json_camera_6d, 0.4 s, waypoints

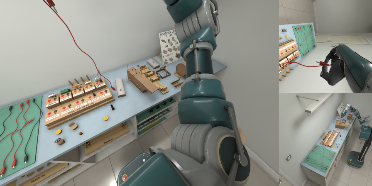R -230 -233 228, -54 10 84, -66 57 -49, 1, tips 18 35 106, 19 56 108, 7 45 63, -10 43 56, -21 41 51. Base. Head -36 52. Camera 1397, 0 -62 -79
{"arm": {"position": [-0.230, -0.233, 0.228], "rotation": [0.529, 0.813, 0.242, -0.657, 0.573, -0.489], "gripper": 0.001, "thumb": [0.018, 0.035, 0.106], "index": [0.019, 0.056, 0.108], "middle": [0.007, 0.045, 0.063], "ring": [-0.010, 0.043, 0.056], "little": [-0.021, 0.041, 0.051]}, "base": [0.000, 0.000, 0.000], "head": [-0.621, 0.900]}

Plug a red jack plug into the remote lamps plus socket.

{"arm": {"position": [-0.137, -0.231, 0.245], "rotation": [0.513, 0.847, 0.142, -0.735, 0.518, -0.438], "gripper": 0.000, "thumb": [0.018, 0.042, 0.102], "index": [0.020, 0.049, 0.104], "middle": [0.007, 0.045, 0.062], "ring": [-0.010, 0.043, 0.056], "little": [-0.021, 0.041, 0.051]}, "base": [0.000, 0.000, 0.000], "head": [-0.622, 0.902]}
